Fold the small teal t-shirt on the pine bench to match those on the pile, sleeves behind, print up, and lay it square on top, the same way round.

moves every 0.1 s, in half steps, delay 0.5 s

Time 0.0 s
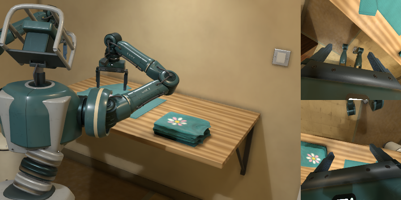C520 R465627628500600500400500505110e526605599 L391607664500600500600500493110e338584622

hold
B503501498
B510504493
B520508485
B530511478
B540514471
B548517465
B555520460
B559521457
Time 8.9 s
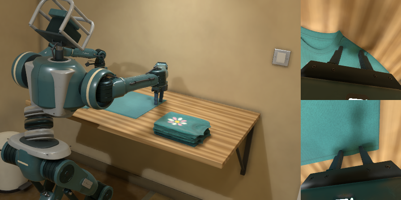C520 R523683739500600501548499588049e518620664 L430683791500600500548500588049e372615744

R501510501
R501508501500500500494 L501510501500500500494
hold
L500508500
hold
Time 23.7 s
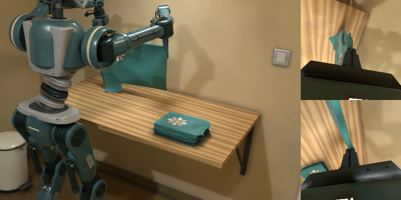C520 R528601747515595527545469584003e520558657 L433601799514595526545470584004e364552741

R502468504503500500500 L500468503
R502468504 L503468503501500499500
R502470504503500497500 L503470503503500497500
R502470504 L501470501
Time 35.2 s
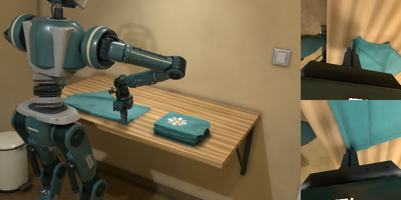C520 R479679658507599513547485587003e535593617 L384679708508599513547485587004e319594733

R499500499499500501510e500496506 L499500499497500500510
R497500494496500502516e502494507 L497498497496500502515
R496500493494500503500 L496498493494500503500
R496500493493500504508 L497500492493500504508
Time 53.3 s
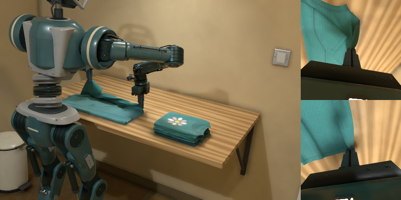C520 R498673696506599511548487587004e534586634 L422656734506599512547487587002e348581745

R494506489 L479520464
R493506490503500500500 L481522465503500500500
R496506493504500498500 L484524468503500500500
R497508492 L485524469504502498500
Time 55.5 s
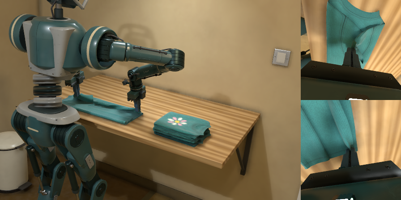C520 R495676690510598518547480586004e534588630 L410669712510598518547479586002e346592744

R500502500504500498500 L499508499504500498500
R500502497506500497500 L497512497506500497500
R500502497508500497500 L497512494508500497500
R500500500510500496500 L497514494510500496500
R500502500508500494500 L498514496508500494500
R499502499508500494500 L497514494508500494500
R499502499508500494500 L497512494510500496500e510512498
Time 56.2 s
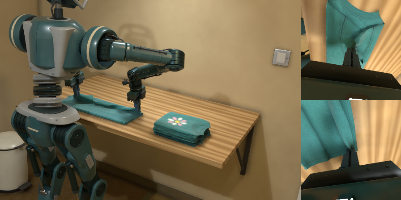C520 R495677690511597520547478586004e534589629 L410670712511597520547477585002e346594743

R501500499507500496500 L498510496507500496500
R501502499504500498500 L499508499506500497500
R500502500503500500500
L499502499
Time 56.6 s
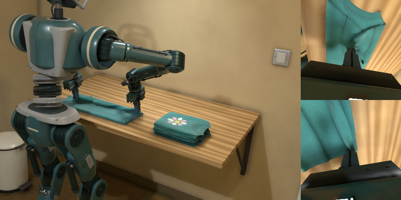C520 R494677690514596525546471584004e534590628 L410673711514596526546470584002e347597743

hold
hold
hold
hold
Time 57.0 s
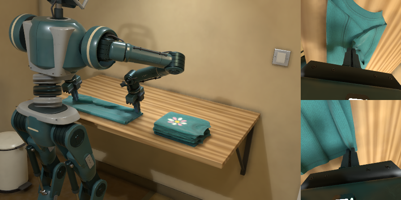C520 R494677689516594530545466583004e534591627 L409675710516594531545465582002e348599742

R500498500500500500516 L500500500499500499518
R500498500500500500531 L500500500497500500533
R500498500 L500498500
R500496500500498500532 L501496501500500500533
R500494500 L500494500
R500494500500500500524 L500494500500500500524
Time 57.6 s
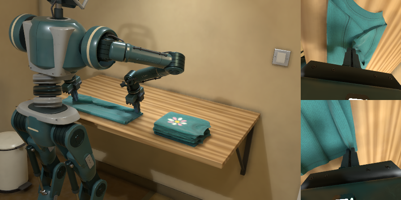C520 R494677689516594530545466582004e534591627 L409675710516594531545465582002e348599742

R500494500 L500492500
R500492500 L501492501
R500492500 L500492500
R499490499 L500490500
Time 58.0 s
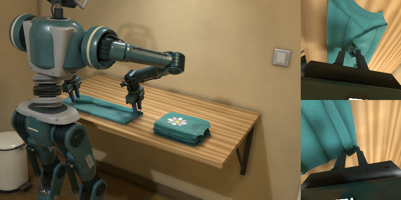C520 R494676689516594530545466583040e535591626 L409675710517594530545466583040e347599742

R497486497e501488501 L499484499
R497478494 L500480497
R496472493 L498472496
R496468490 L498468496
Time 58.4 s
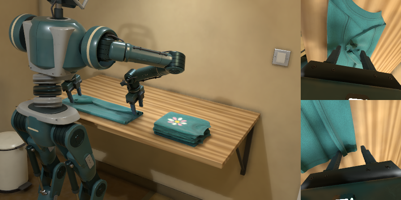C520 R494675689516594530545466583060e535590626 L409673710516594530545466583060e347598742

R494466492 L498464496
R496466493 L497468494
R497478494 L497480497
hold
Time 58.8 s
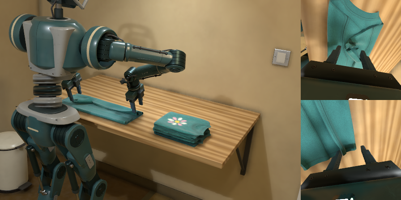C520 R494672689516594530545466583060e535588626 L409670710517594530545466583060e347597743

L500500500
hold
hold
L502500504499504501500
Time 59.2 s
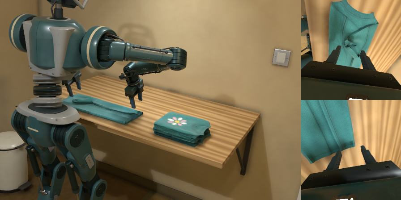C520 R493664687516594530545466583060e536585623 L408662709517594530545466582060e347593743

L503500508497510503497
L505500515497516506500
L505502521496522507496
L506504525493530510500e484468502
L508506527492534511496e489464503
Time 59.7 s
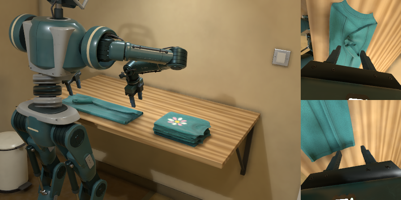C520 R493664687516594530545466583060e536585623 L408662709516594530545466582060e346593744

L509508528492534511500
L508510527492536511496
L509512525492536511500
L509512525492536511497
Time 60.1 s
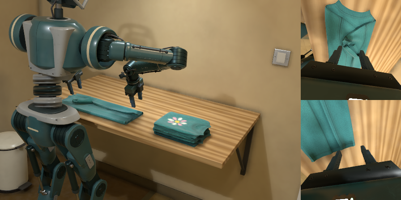C520 R493664687516594530545466583060e536585623 L409662712516596525558471576053e344588744

L512514525492536511500
L512514525492536511497
L513518524492534511500
L515522525493532510497
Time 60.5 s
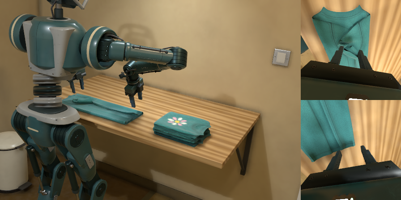C520 R493664687516594530545466583060e536585623 L411664718513598515578480560045e343582744

L513528524493530510500
L512530520495530509500e533502504
L507528513496524507500
L504524504497514506500
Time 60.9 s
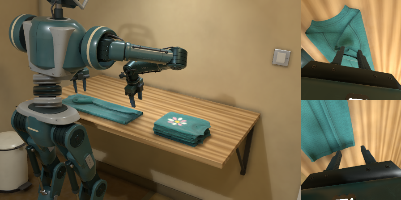C520 R493664687516594530545466583060e536585623 L413667723508599508590489541039e345581745

L501522499
L501518499500502500500
L500514497
L500508497
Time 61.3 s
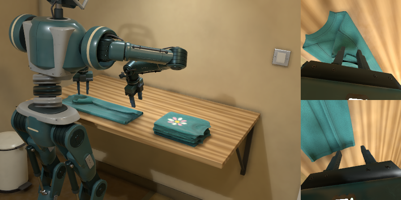C520 R493664687516594530545466583060e536585623 L416673728502600501598498518036e353581746

L500504494
L501502493500500500497
L501500487
L502500483
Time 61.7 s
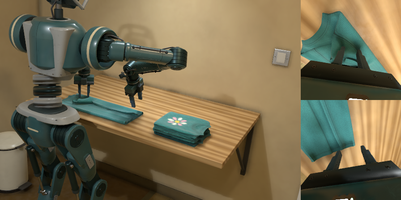C520 R493664687516594530545466583060e536585623 L417677728500600500599500514036e355583746

L502500480
L504500479
L504500479
L504502479
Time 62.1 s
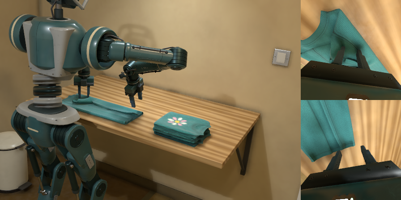C520 R493664687516594530545466583060e536585623 L417678726500600500599500514033e355584746

L502502477500500500503
L502500477
L504500479
L504500479500500500497
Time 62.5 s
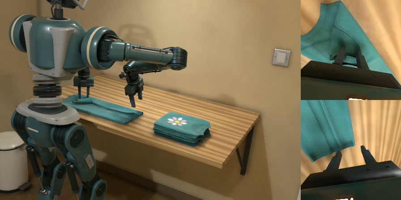C520 R493664687516594530545466583060e536585623 L417678723500600500599500513033e356585746

L502500477
L502500477
L504500479
L504500479
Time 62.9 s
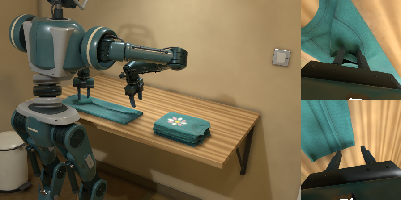C520 R493664687516594530545466583060e536585623 L418679718500600500599500514036e358586746

L502500477
L504500479500500500503
L504500487
L501500496
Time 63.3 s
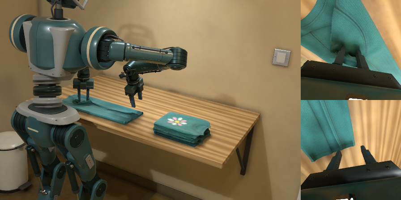C520 R493664687516594530545466583060e536585623 L418679713500600500599500514033e361587745

L500500500500500500497
hold
hold
hold
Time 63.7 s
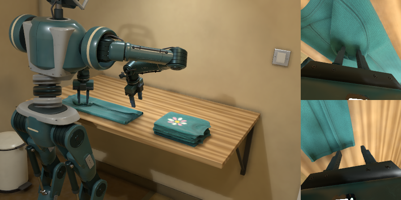C520 R493664687516594530545466583060e536585623 L419679709500600500599500513036e364588745

hold
L497502497500500500504
L496502493500500500508
L494500489
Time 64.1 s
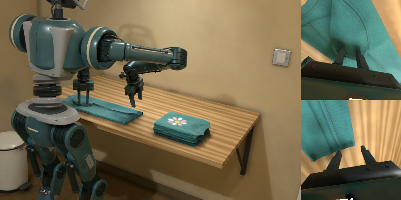C520 R493664687516594530545466583060e536585623 L419679708500600500599500513033e364588745

L494500486500500500504
L493500485
L493500485500500500503
L493500485
L493500485500500500504
